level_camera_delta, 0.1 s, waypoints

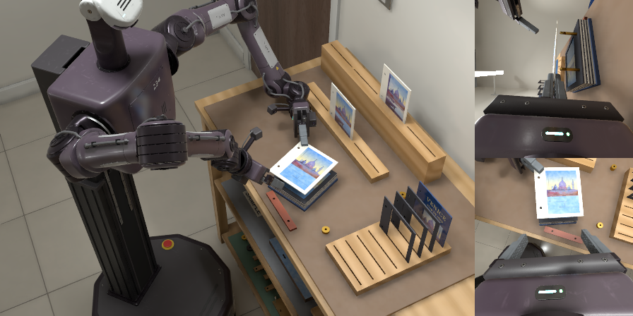R -11 1345 1138, 44 83 35, 72 -9 -68, 110. L 114 1407 1307, 3 4 -100, 2 100 4, 2. Base. Camera 1498, -4 74 67, 100 6 0

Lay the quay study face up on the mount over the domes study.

R500500500500501501500 L499506500500500500498 B500500500
